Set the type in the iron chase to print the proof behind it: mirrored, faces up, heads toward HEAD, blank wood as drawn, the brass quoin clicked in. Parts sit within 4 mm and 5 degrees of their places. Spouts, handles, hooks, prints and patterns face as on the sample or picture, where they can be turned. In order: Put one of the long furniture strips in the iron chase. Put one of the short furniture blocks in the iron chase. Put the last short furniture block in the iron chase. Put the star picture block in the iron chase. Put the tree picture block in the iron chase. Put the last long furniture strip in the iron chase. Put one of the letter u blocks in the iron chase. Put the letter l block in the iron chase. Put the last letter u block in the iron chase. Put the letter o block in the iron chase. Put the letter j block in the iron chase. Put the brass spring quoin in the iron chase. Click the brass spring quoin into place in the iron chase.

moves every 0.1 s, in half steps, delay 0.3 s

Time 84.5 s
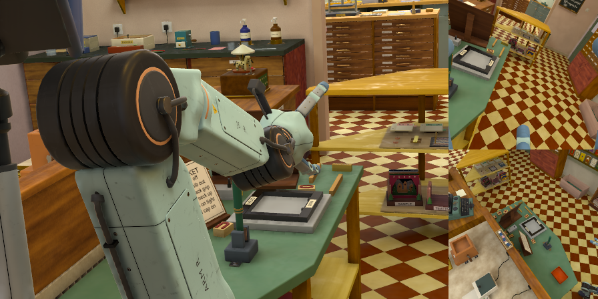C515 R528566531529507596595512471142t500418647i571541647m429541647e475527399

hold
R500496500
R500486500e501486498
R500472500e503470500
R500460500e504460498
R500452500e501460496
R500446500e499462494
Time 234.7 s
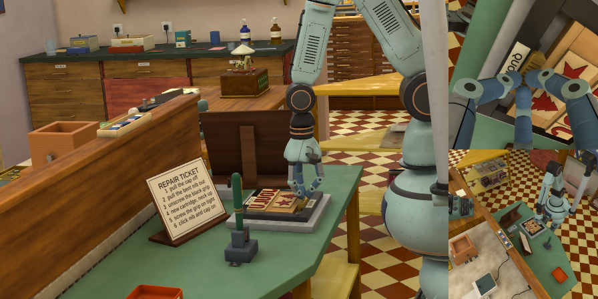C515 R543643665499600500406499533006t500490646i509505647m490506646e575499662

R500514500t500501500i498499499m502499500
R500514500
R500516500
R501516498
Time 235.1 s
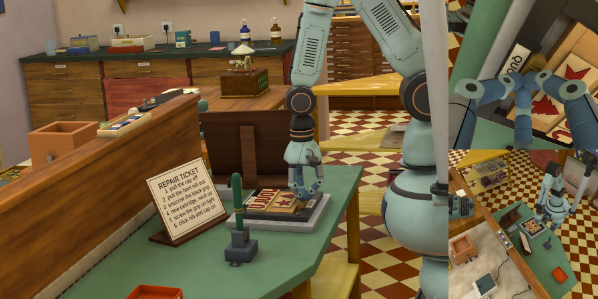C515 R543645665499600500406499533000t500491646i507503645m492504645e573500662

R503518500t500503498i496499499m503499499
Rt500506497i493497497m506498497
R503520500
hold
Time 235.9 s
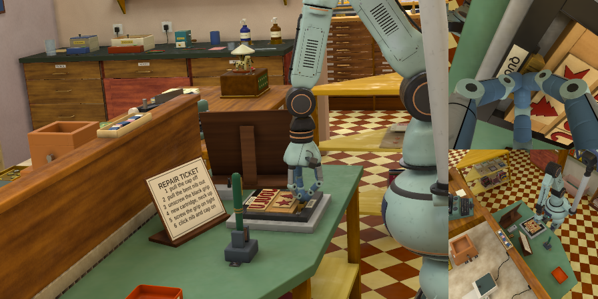C515 R543646665498600500406499533000t500492645i506502643m493503643e572501662

R503472500t500465502i534520502m467520502
R500454500t500468500i531518501m470517501
R500438500i519511499
R502422501500500503500
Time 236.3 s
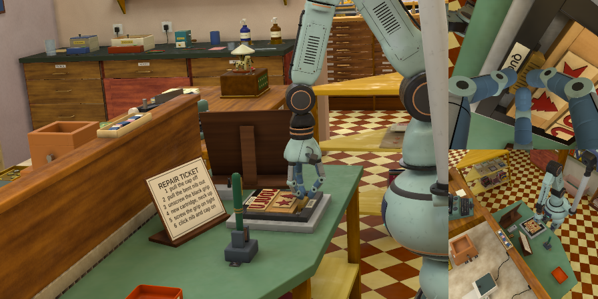C515 R543643665499600500406499533025t500477647i516509647m483510646e575499662

R502414501501500508500
R501422498
R501434498500500503500
R499454502500500503500
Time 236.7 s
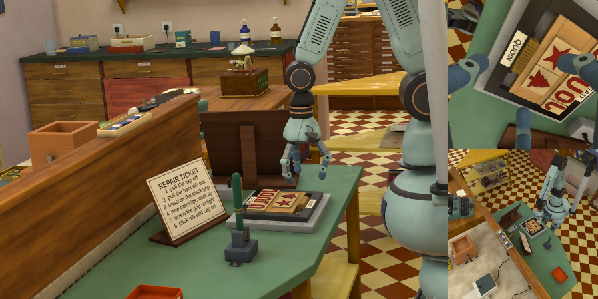C515 R543628665497600500406497533079t500452647i541523647m459523647e589493660

R499472502
R500486500
hold
hold
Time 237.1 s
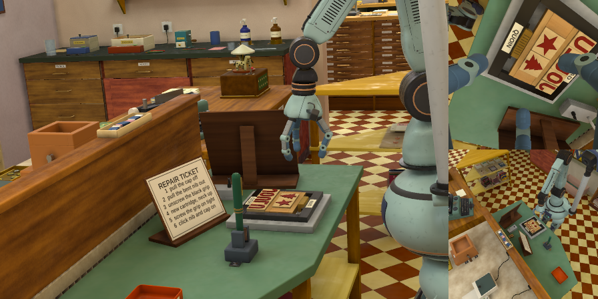C515 R543614665493600501406494533080t500452647i542524646m458524647e607489658

hold
hold
hold
hold
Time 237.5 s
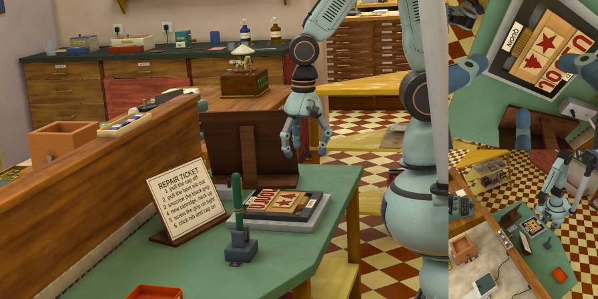C515 R543614665494600501406494533080t500452647i542524646m458524647e608489658

hold
hold
hold
hold
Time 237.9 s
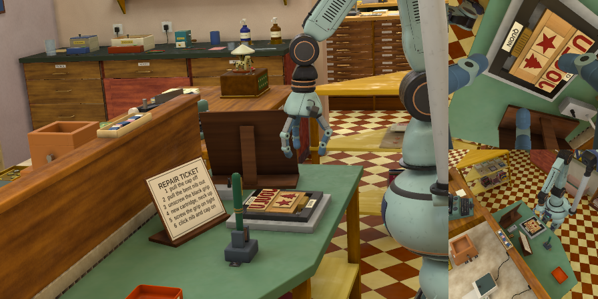C515 R543614665494600501406494533080t500452647i542524646m458524647e607489658

hold
hold
hold
hold
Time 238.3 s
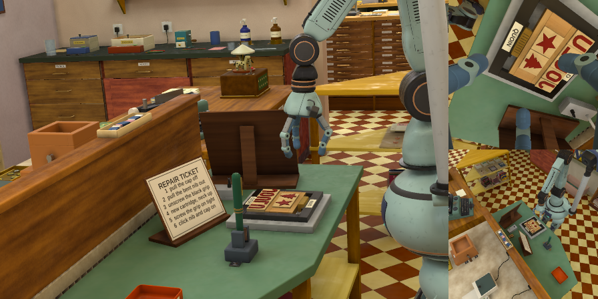C515 R543614665494600501406494533080t500452647i542524646m458524647e607489658

done
